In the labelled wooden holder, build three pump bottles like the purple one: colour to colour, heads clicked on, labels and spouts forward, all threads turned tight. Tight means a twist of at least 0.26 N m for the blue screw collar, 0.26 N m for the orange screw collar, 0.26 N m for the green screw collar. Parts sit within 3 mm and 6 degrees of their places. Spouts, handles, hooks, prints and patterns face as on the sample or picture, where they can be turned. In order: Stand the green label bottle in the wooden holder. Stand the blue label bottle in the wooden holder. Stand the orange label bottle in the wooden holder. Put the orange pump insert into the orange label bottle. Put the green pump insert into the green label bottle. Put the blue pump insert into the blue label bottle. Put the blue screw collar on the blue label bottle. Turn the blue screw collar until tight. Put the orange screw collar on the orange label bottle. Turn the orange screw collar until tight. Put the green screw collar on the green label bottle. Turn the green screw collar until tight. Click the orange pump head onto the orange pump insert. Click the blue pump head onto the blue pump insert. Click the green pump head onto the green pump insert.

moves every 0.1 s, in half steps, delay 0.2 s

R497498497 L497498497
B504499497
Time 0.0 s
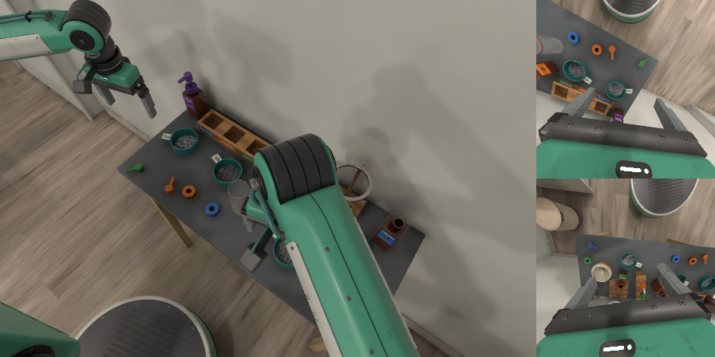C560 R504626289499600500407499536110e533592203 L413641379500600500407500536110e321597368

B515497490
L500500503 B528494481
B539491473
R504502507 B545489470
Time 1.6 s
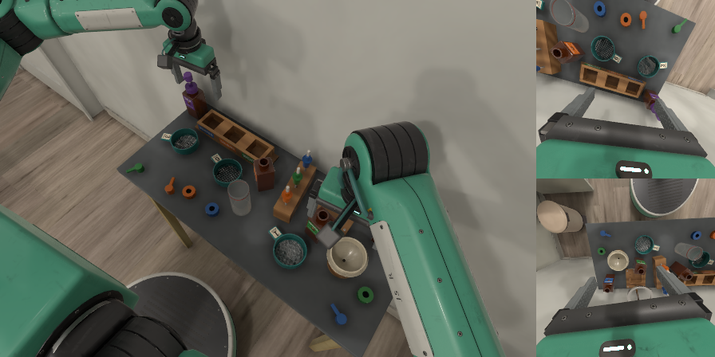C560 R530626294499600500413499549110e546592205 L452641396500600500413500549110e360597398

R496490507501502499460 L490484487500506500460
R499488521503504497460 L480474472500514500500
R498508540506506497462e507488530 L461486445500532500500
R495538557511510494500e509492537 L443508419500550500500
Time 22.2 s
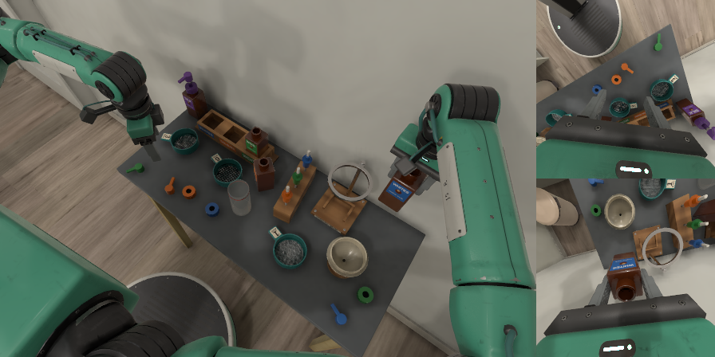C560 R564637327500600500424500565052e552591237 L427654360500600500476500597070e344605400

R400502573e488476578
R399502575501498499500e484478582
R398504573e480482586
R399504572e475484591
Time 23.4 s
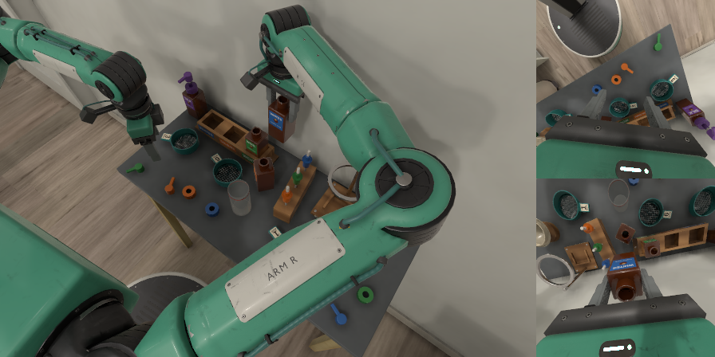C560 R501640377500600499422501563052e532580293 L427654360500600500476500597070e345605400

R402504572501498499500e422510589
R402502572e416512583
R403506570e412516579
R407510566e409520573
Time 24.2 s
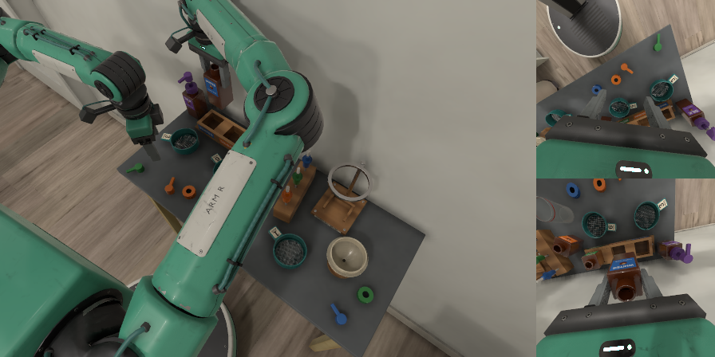C560 R460646409500600500421500561052e497587326 L427654360500600500476500597070e345605400

R478580517
R489584509
R496572501
R500554497500498500500
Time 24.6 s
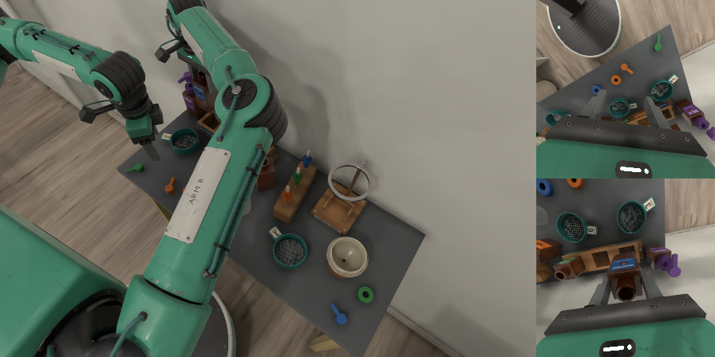C560 R452662415500600500421500561052e490597331 L427654360500600500476500597070e345605400

R501534496
R501518496
R500508497
hold
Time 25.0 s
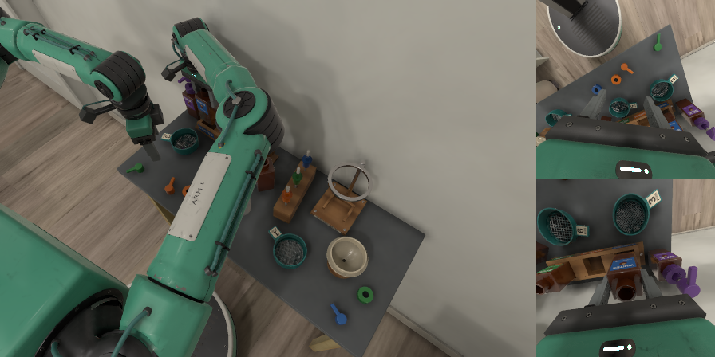C560 R451673416500600500420500560052e489602332 L427654360500600500476500597070e345605400

hold
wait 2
R501496496
R504496496
R506496494
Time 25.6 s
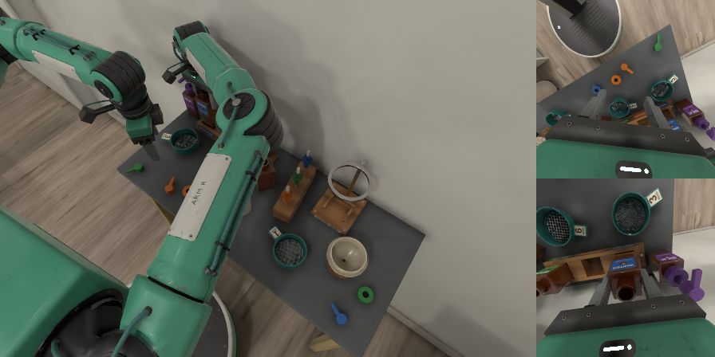C560 R451674416500600500420500560052e489603332 L427654360500600500476500597070e345605400

hold
hold
hold
R500506497
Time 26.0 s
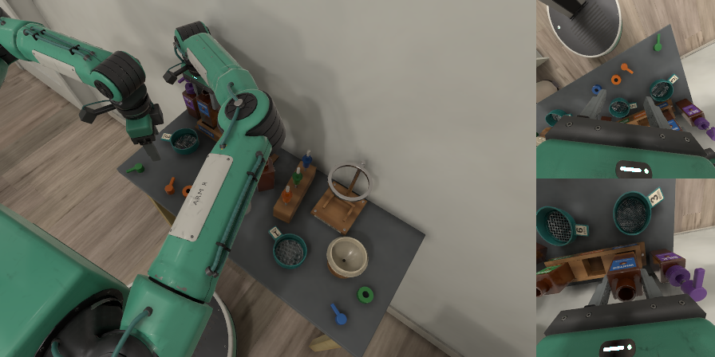C560 R452674415500600500420500560052e490603332 L427654360500600500476500597070e345605400

R500516500
R501522499503500500500
R501522499
R501528496500500500500
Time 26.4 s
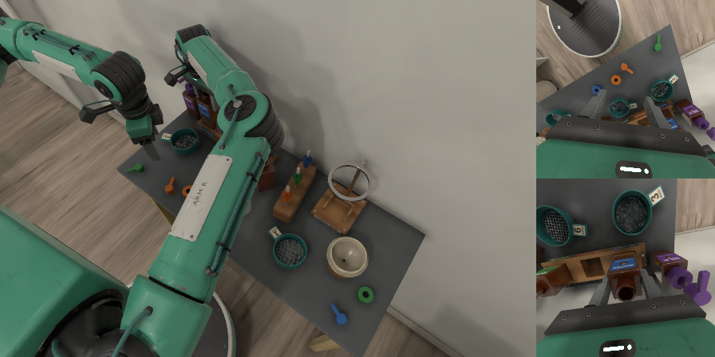C560 R452678416500600501420500560052e490605332 L427654360500600500476500597070e345605400

R501532496
R501526496
R501516496
R501508496
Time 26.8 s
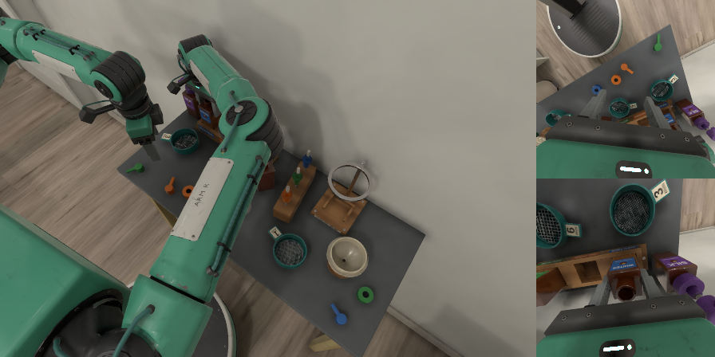C560 R452685416500600500420500560052e490608333 L427654360500600500476500597070e345605400

R501502496
hold
hold
R501500496500500500521
hold
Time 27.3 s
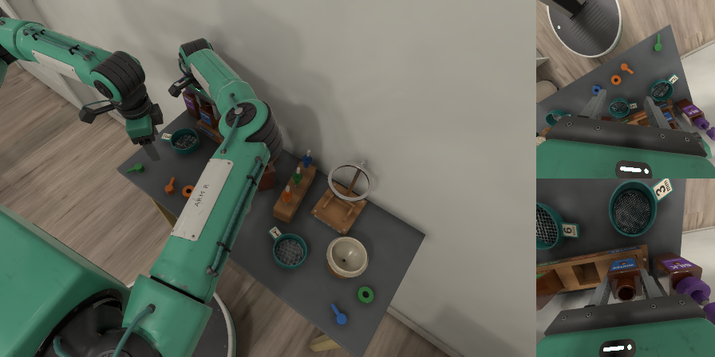C560 R452686416500600501420500560052e490609333 L427654360500600500476500597070e345605400

hold
hold
R500486497
R500464497
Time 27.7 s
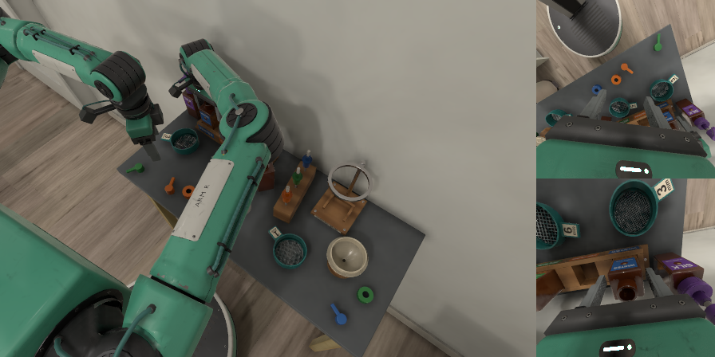C560 R452686416500600500420500560073e490609333 L427654360500600500476500597070e345605400

R501438499e497464497
R503418497
R513414487500500500461
R528424474
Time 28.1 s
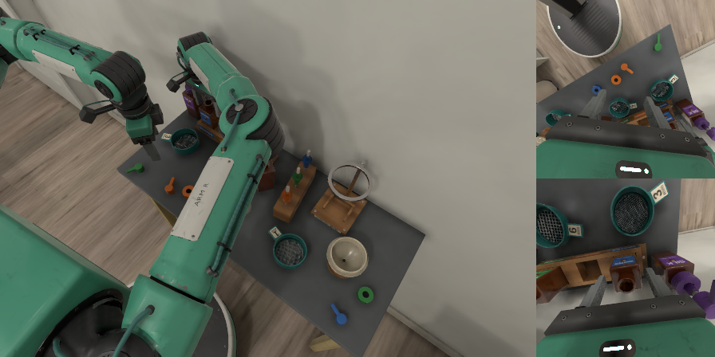C560 R452677416500600501420500560073e490602332 L427654360500600500476500597070e345605400

R549440458
R569452441
R583464430
R591476424
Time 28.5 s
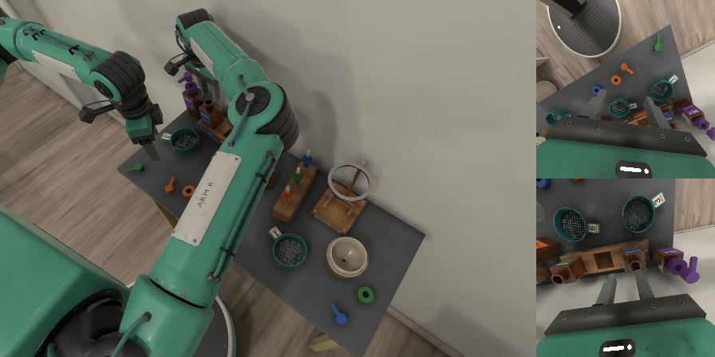C560 R459662409500600501420500560034e503592324 L427654360500600500476500597070e345605400

R594484421e586480430
R595488420
R594488421 L506492497
R594488421499500499500 L516480498
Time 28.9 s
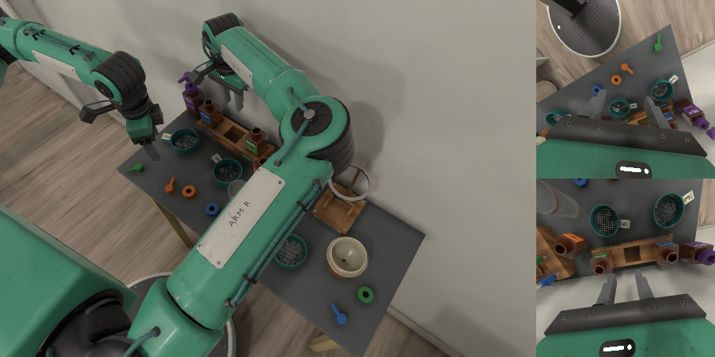C560 R481657391500600501420499560034e522587308 L427654360500600500476500597070e344605400

R594486421e563492416 L538478501
R593488420e557494413 L568490502
R593488423e553502412 L591506502
R593488423e547506412 L603520503
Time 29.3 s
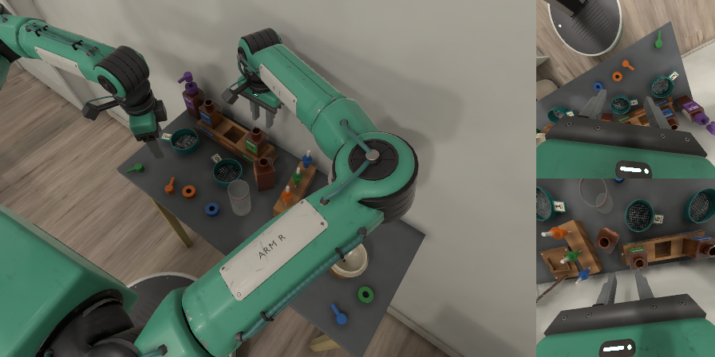C560 R499654375500600501420500560034e537585288 L433651360500600500476500597070e353603400

R593488423e543508408 L608528505
R593488423e536508409 L605532505
R588490424 L605532505
R581496428 L605532505
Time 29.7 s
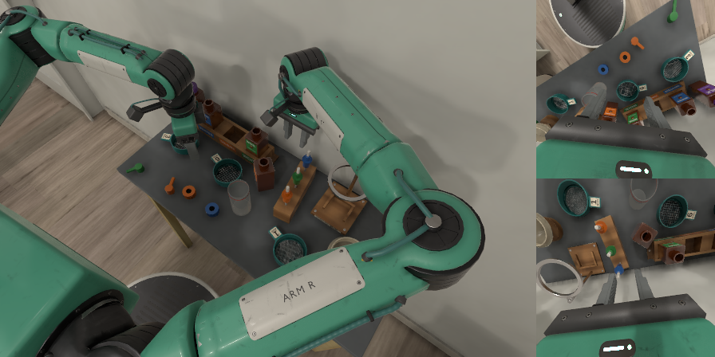C560 R520652358500600501420499560034e547587266 L456655361499600499476500597070e374606396

R566506441 L602534505
R542514463 L595536506
R518512481 L581536506e570514462
R503504494 L562534505e553516468
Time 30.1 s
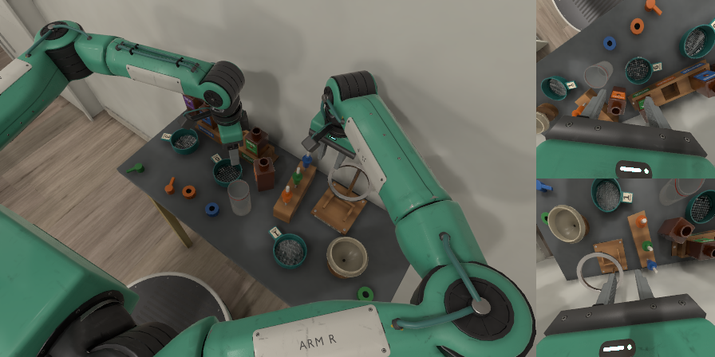C560 R537653344500600501420499560034e551591251 L479663362499600499476500597070e393611388

L540528502e539518477
L520524500
L508518500
L501508501
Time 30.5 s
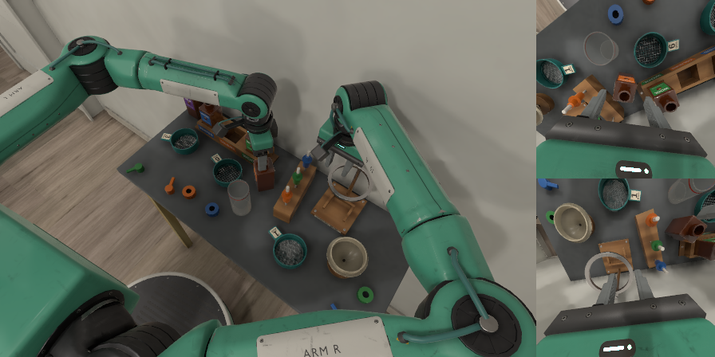C560 R538654343500600500420500560034e551591251 L492670363499600499476500597070e402614383

L497502500501502499500
hold
hold
hold
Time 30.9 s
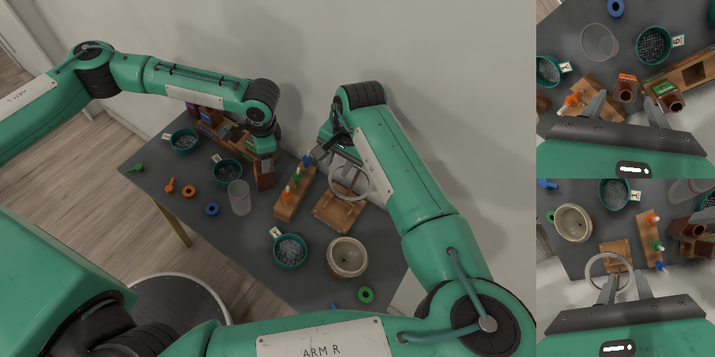C560 R538654343500600500420500560034e551591251 L493673363500600500476500597070e402615382

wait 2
R494498500
R493498501
hold
R497498500
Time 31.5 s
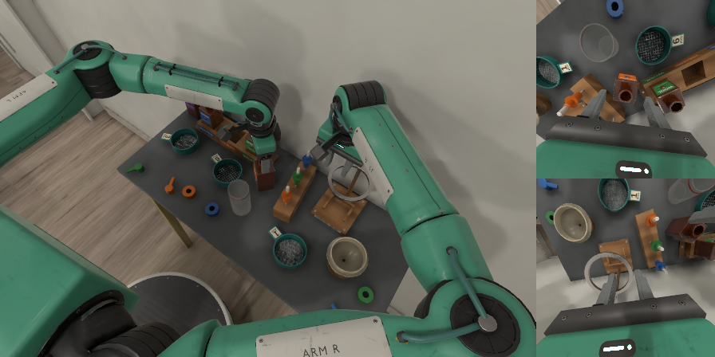C560 R537654343500600500420500560034e551591251 L493673363500600500477500597070e402615383

hold
hold
L500512500
L501532501499498499500
L501550501
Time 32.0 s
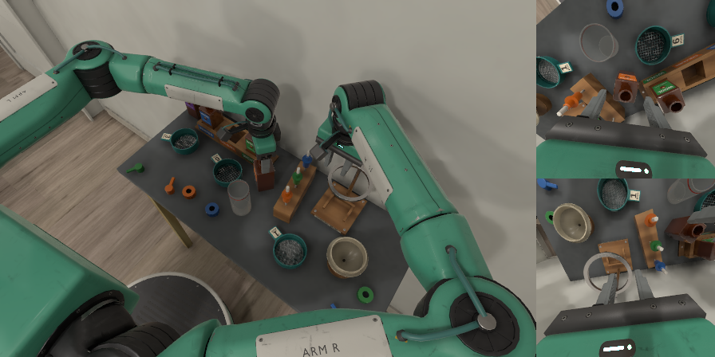C560 R538654343500600500420500560034e551591251 L493674363500600500476500597070e402615382

L497558500
L497548497
L499532499
L497516500
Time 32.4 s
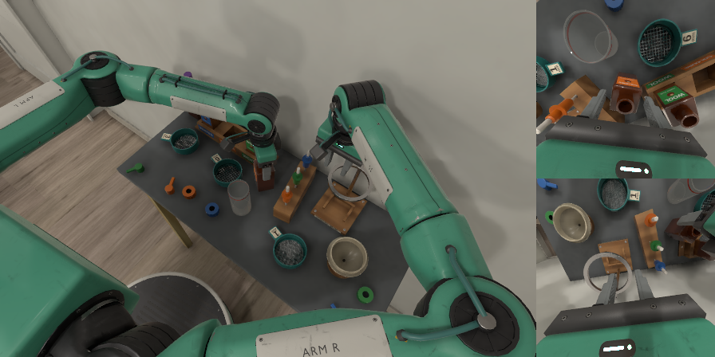C560 R538654343500600500420500560034e551591251 L493685363500600499476501597070e402622382

hold
hold
L497498497500500500479
hold
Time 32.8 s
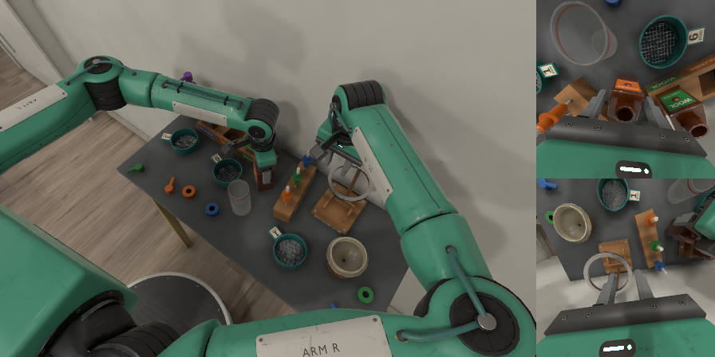C560 R538654343500600500420500560034e551591251 L493688363500600499476501597070e402623382

hold
hold
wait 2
L497476500e503480500
L497450500501498499500e504470501
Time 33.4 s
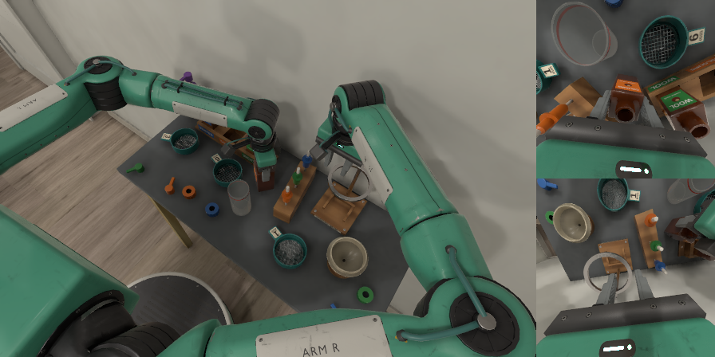C560 R538654343500600500420500560034e551591251 L493688363500600499476501597052e403624382

L499420499501492499500e501462501
L496400501500486500500e501452501
Re499502504 L492392509500480500500e499446501
L487396516500478500500e490448504
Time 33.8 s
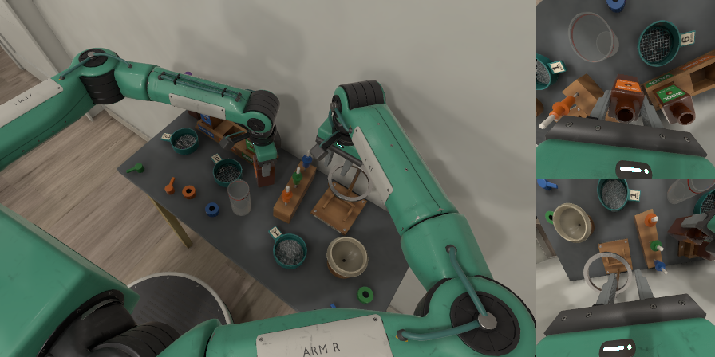C560 R538654343500600500420500560034e551591251 L494675363500600500472500596052e402614382

L479408530500478500500
L469422543500478500500
L460442558500476500500
L453456571500474500500
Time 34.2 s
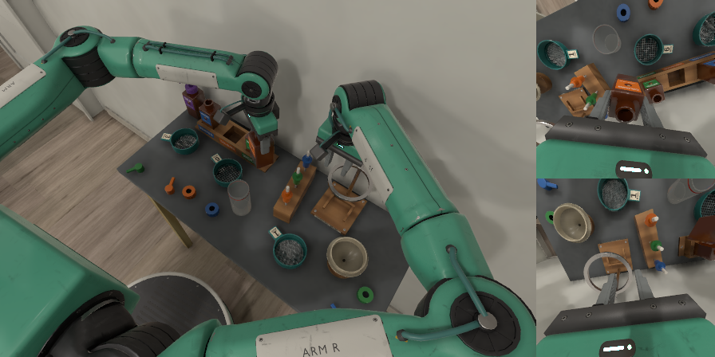C560 R538654343500600500420500560034e551591251 L490654368500600500456500590052e398604385

L444472583500474500500e447488526
L440484587500472500500e444494526
L443500584500474500500e449506523
L451522573500476500500e461512517
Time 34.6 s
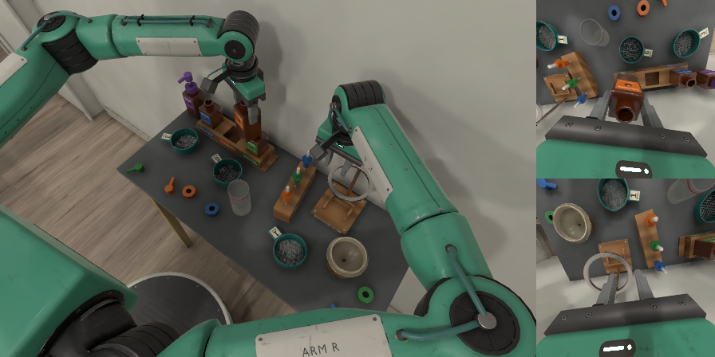C560 R538654343500600500420500560034e551591251 L480646385500600500439500580052e386601391

L461548557500478500500
L471568541501480501500
L482578524501484501500
L490578510500486500500
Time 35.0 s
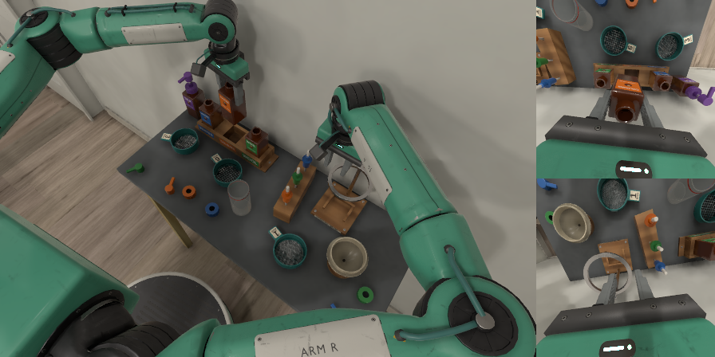C560 R538654343500600500420500560034e551591251 L471654400500600499426501567052e377606395

L494564503501490499500
L496548499501494499500
L497530497
L497518497e504504499
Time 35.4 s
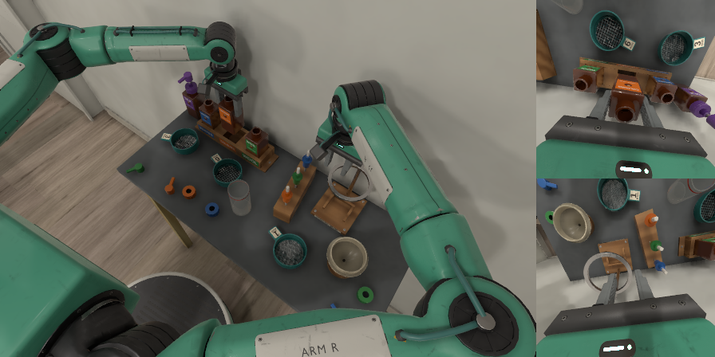C560 R538654343500600500420500560034e551591251 L469670403500600500420500560052e376615395

L497506500e504498499
L497500500
hold
hold
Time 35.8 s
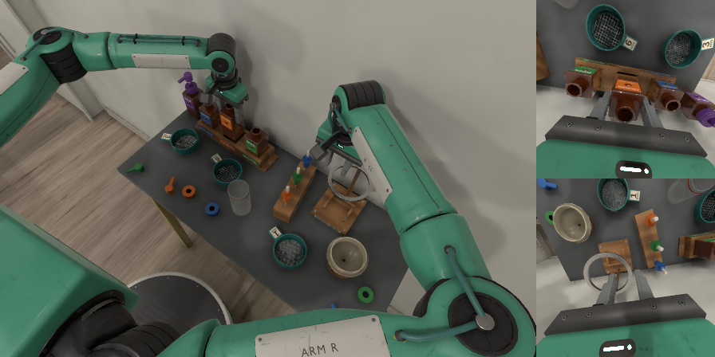C560 R538655343500600500420500560034e551592251 L469674402500600500420500560052e376615395

hold
L499506499
L496516499500498500500
L496522499
L497522500
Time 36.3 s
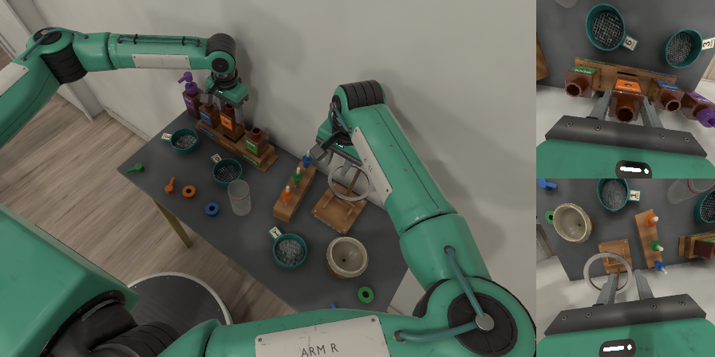C560 R538654343500600500420500560034e551591251 L469675402500600500420500559052e376616395

L497528500
L496532499
L496526499
L497518500
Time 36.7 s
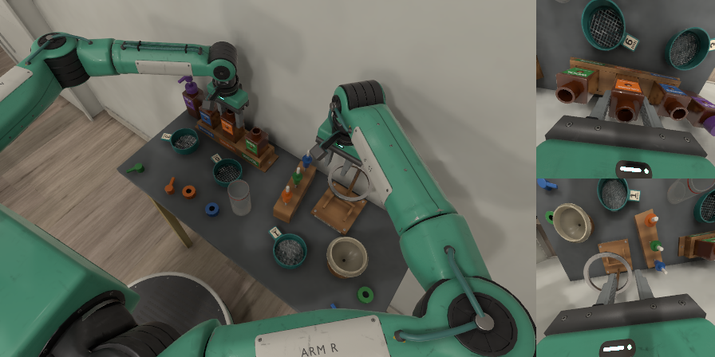C560 R538654343500600500420500560034e551591251 L469682402500600500419500559052e376620395

L497508500
L499502499
hold
hold
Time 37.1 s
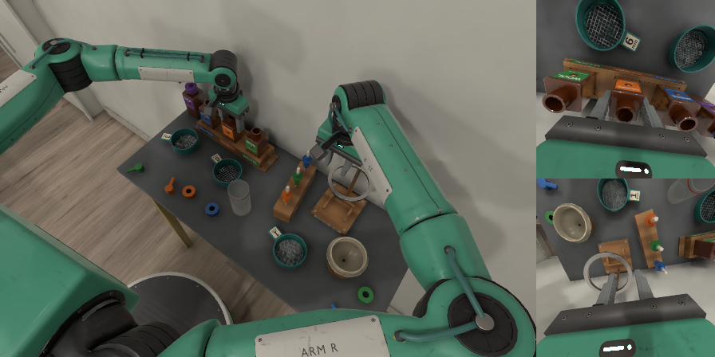C560 R538654343500600500420500560034e551591251 L469686402500600500419500559052e377622395

hold
L497498500
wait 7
R489484497 L497498500500500500522
R476472496 L497494500
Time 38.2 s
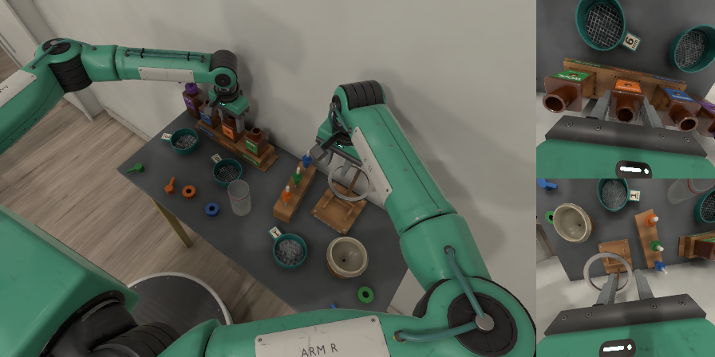C560 R538654343500600500420500560034e551591251 L469686402500600500419500559052e377622395

R450482491 L497476497
R425504485 L497454497
R411522483 L497432497
R408534483e496500524 L496420493500502500480
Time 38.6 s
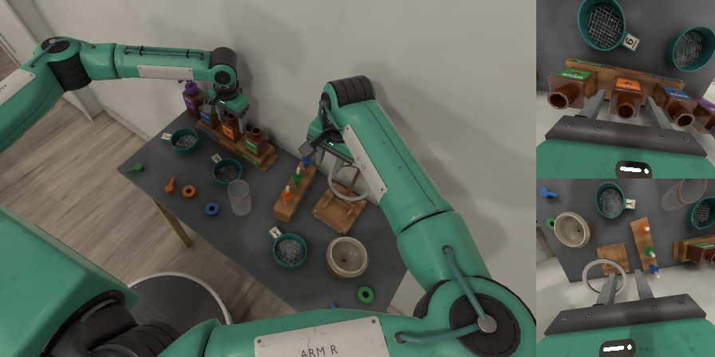C560 R525653341500600500420500560034e551590251 L469679402500600500419500559074e376619395

R422540485e497502523 L493424476501506499500
R443538489e497506523 L488440455501508499500
R465532493 L484460428503512497500e482478504
R482524496 L478478405504516496500e484488504
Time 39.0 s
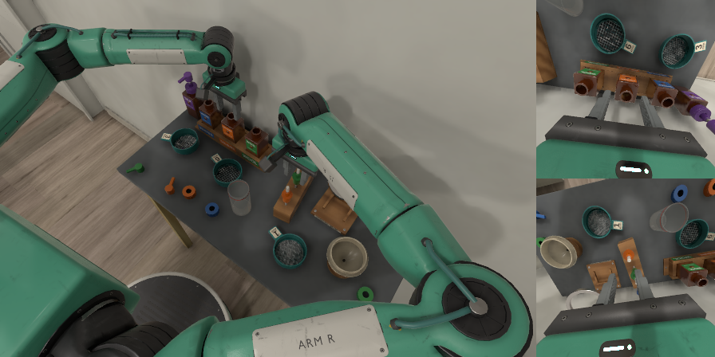C560 R511661339501600500420500560034e550591255 L468665397501600501421500562054e374612396

R493514499 L473496393504520496500e489496503
R499506499 L473508384504522496500e493502501
L475510383504524496500
R499498499 L473514384504526496500
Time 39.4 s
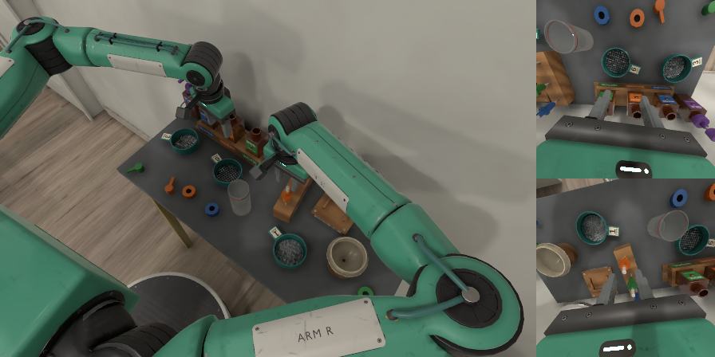C560 R509665338500600500420500560034e550592257 L462664372505600505433500574054e371610397

L476524393503524494500
L478536403503522494500
L481550417503520494500
L484562434501518496500e516532496
